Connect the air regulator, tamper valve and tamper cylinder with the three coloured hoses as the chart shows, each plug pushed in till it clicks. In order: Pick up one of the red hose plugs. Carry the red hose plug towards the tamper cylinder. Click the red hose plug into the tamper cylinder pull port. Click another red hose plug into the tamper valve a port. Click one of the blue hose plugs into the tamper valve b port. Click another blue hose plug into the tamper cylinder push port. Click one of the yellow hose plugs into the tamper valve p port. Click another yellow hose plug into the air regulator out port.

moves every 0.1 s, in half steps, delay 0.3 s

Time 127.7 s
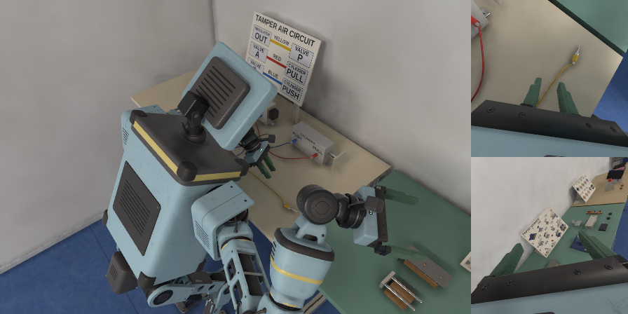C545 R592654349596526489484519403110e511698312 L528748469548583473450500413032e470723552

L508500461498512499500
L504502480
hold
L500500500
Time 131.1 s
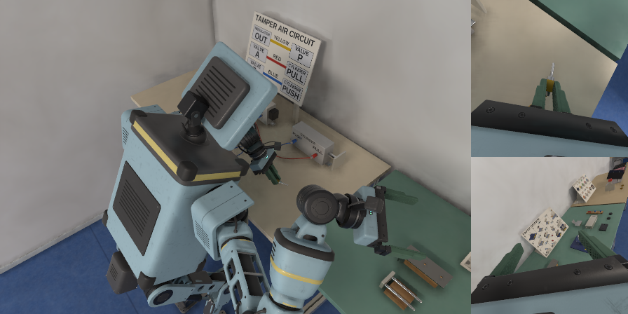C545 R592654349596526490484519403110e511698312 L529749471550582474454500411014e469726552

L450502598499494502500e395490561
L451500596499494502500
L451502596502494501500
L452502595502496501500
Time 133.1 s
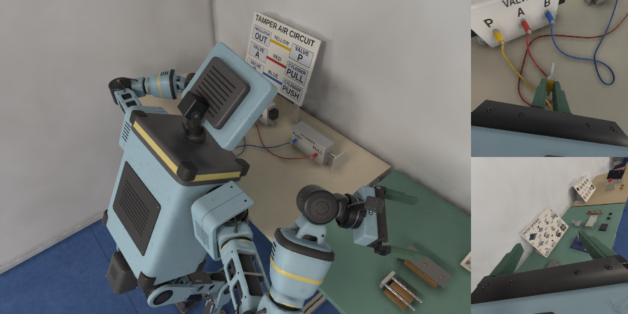C545 R592654349596526490484519403110e511698312 L476750573556583499497500400014e369707563

L450500603502470501500
L448500602502470501500
L449502600500470500500
L449502600500470500500
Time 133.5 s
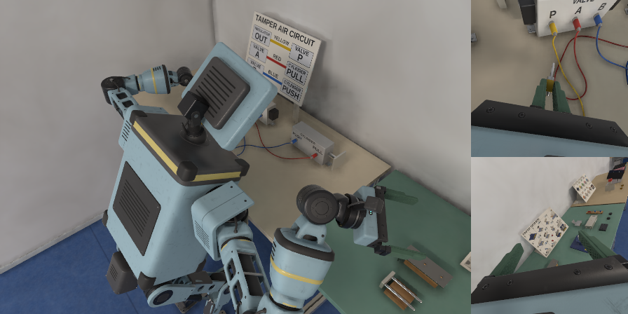C545 R592654349596526490484519403110e511698312 L465750595555583511519500402014e363703559

L449500600499470502500
L449500595501468503500
L451502592502468501500
L462504582502474501500
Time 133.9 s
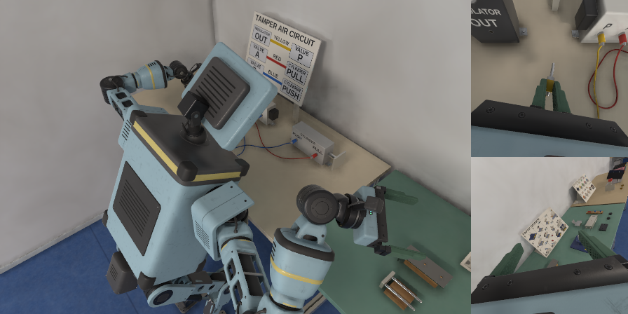C545 R592654349596526490484519403110e511698312 L453750616552583522540499408014e362702558

L475508573502480501500
L503518564500488500500
L528524552
L536518538e544520527
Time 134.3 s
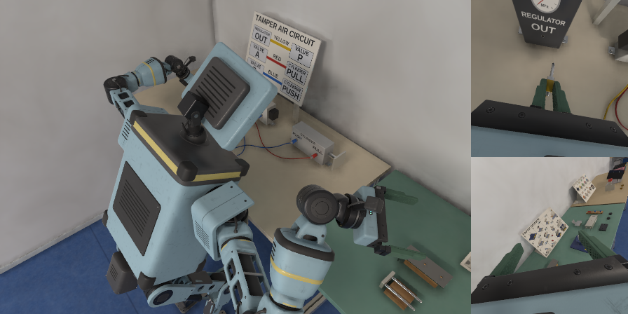C545 R592654349596526490484519403110e511698312 L444751635545583532558500419014e365704560

L529508525e536508518
L517498511e517504507
L506504501502500501500
L500500500
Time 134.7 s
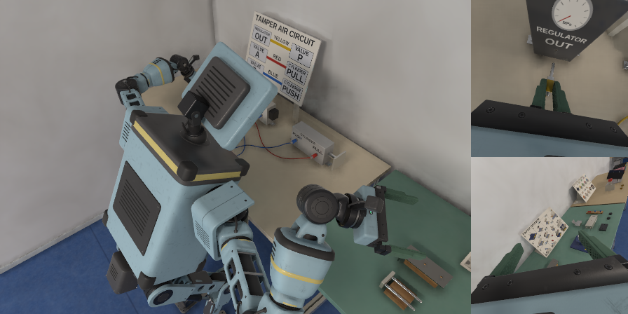C545 R592654349596526490484519403110e511698312 L448755645544583533561499421014e375710566

hold
hold
hold
hold
hold
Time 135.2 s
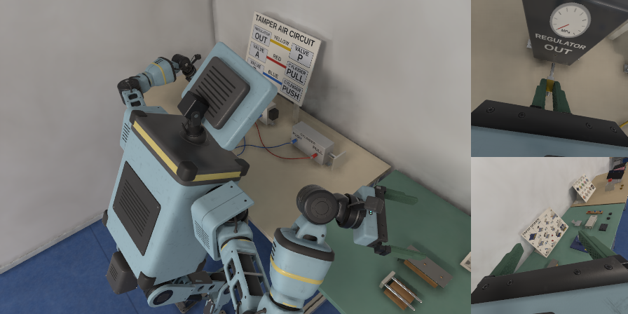C545 R592654349596526490484519403110e511698312 L449755646544583534561500421014e377710567

L505500503
L509502505
L510502508501498498500
L510502508
L508500507
L510500508
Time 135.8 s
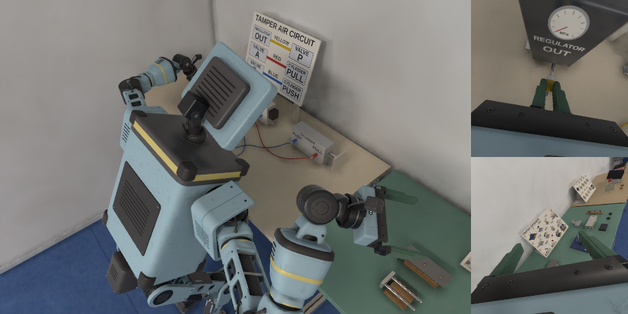C545 R592654349596526490484519403110e511698312 L451755647544583534561500421014e378711568

L510500508
L510500508
L508500507
L510500506
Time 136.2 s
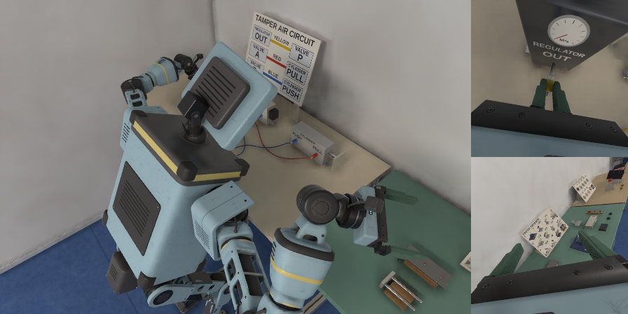C545 R592654349596526490484519403110e511698312 L453755649544583535562500422014e380712569

L510500506501500498500
L510500508
L510500508
L511500509
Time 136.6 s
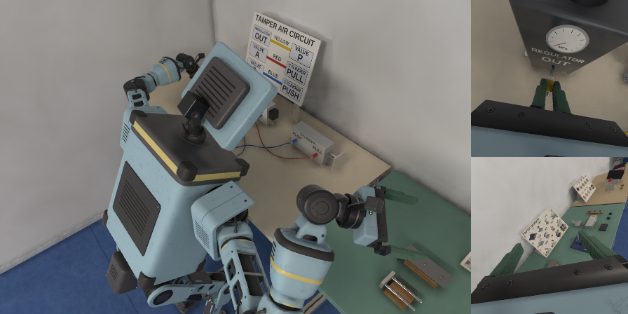C545 R592654349596526490484519403110e511698312 L455755650544582535562500422014e383713570

L513500510
L515502510
L513500510503500499500
L515500510
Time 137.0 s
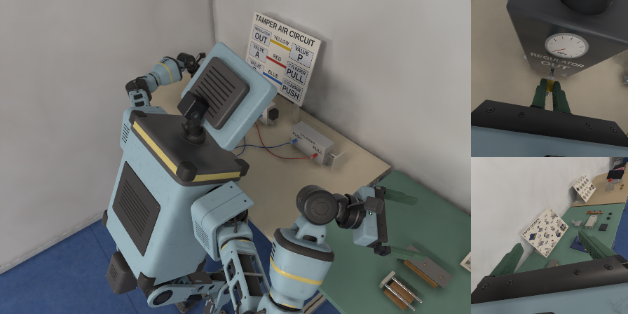C545 R592654349596526490484519403110e511698312 L456755652545582535562500422014e385714571

L518500512
L519500515
L523502517
L520500513
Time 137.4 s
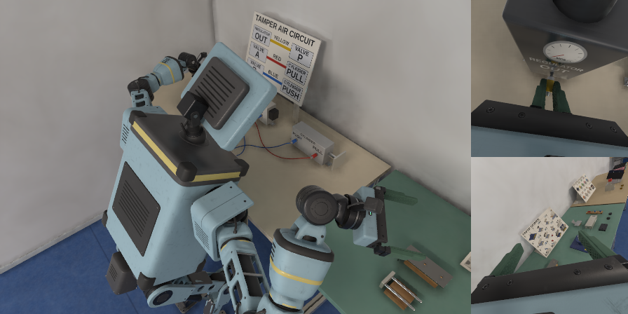C545 R592654349596526490484519403110e511698312 L457755652544583535562500421014e387714571

L513500510501500498500
L509500505
L503500502
L501500498
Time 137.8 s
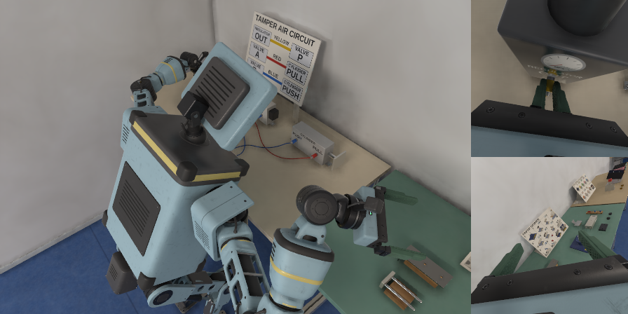C545 R592654349596526490484519403110e511698312 L459755654544583535562500421014e390714572

L499500497
L499500497501500498500
hold
hold
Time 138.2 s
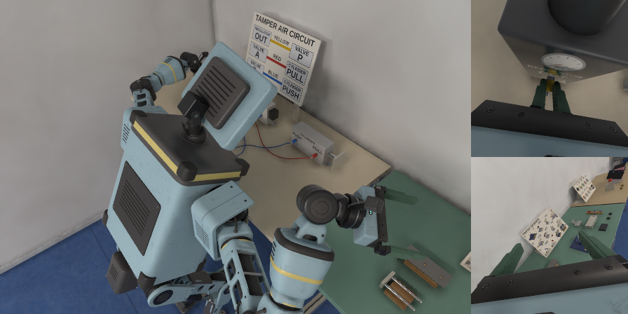C545 R592654349596526489484519403110e511698312 L459755654544582535562500422014e389714572

hold
hold
L499500497500500500518
hold
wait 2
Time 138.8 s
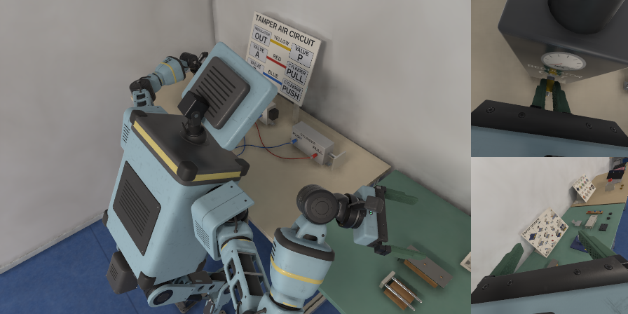C545 R592654349596526489484519403110e511698312 L459756654545582536562500422014e388714572

L495494497
L488480493
L477458483
L464438473
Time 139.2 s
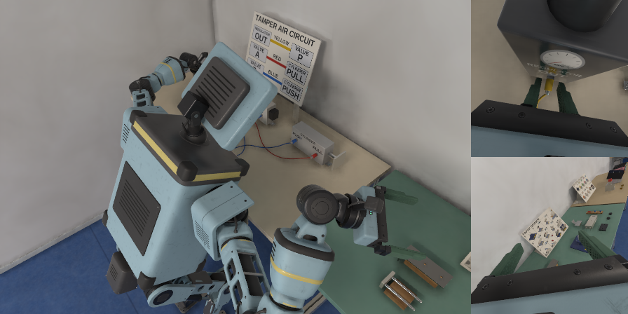C545 R592654349596526490484519403110e511698312 L459755653545582536562500422032e388714571

L457428467498500499520
L455430466
L453430465500502500539
L453432465
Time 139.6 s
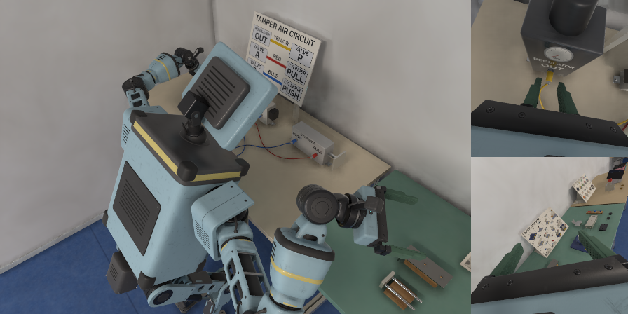C545 R592654349596526490484519403110e511698312 L453745649545582536562500422032e382711569

L454438463500500500516
L455452466
L463470472
L473492478
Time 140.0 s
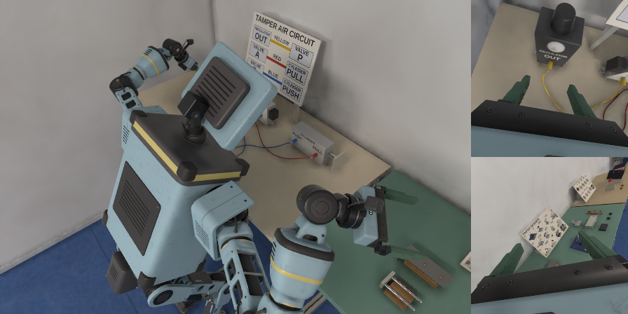C545 R592654349596526489484519403110e511698312 L442729640545582536562500422080e369705563

L484502487
L494504494498500499500
hold
hold
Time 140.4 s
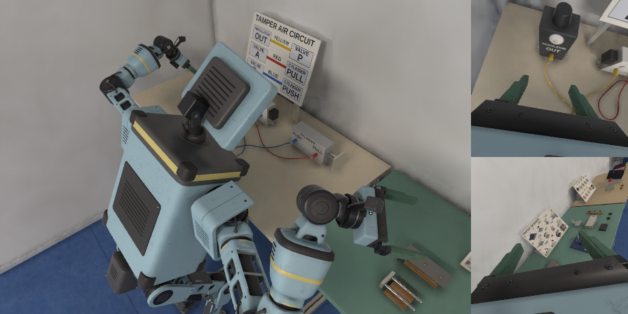C545 R592654349596526490484519403110e511698312 L436725635545582536562501422080e363702559

hold
hold
hold
L501500503
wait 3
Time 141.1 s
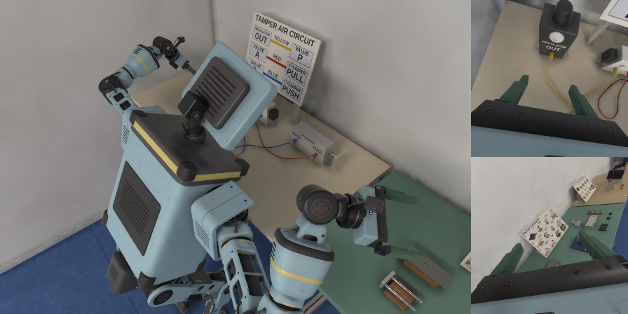C545 R592654349596526490484519403110e511698312 L435726635545582536562500422080e362702558

hold
hold
hold
hold
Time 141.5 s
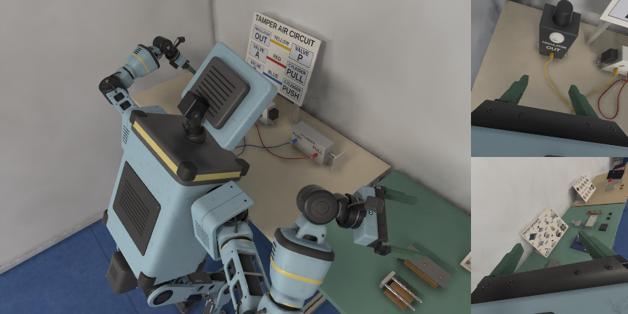C545 R592654349596526490484519403110e511698312 L435726635545582536562500422080e363702558

hold
hold
hold
hold
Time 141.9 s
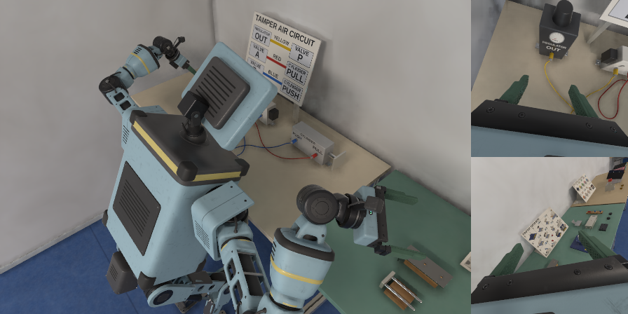C545 R592654349596526490484519403110e511698312 L435726635545582536562500422080e363702558

hold
hold
hold
hold
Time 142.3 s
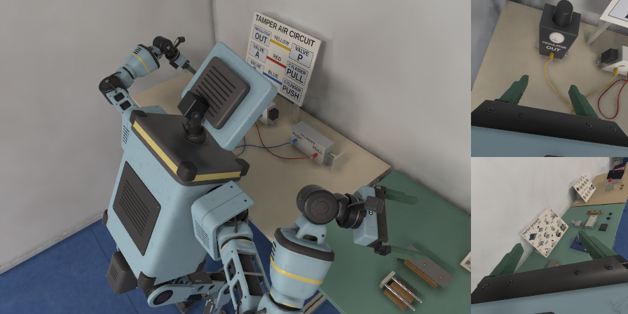C545 R592654349596526490484519403110e511698312 L435726635545582536562500422080e363702558

done
